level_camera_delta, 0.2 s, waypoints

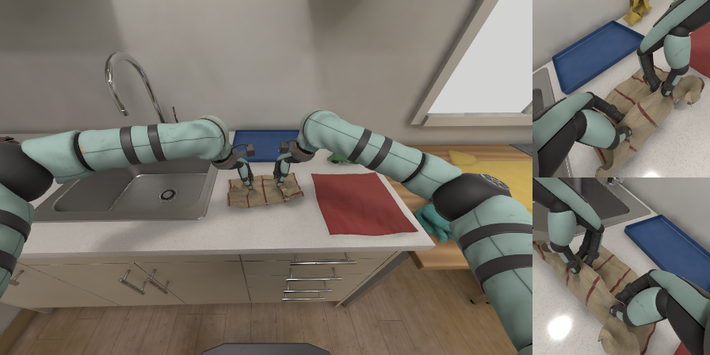R 39 373 371, -19 89 -41, -35 33 88, 0, tips 15 40 102, 19 46 105, 5 42 104. L -48 372 356, 31 89 -33, -7 -32 -94, 0, tips 15 -41 101, 19 -48 105, 4 -32 102. Base. Head 0 35. Camera 1362, 0 68 73, 100 0 0

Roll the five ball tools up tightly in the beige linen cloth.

R499502505496500499500t502523487i497480490m499494496 L499502506496500500500t502479488i497521490m501503498 B500500500
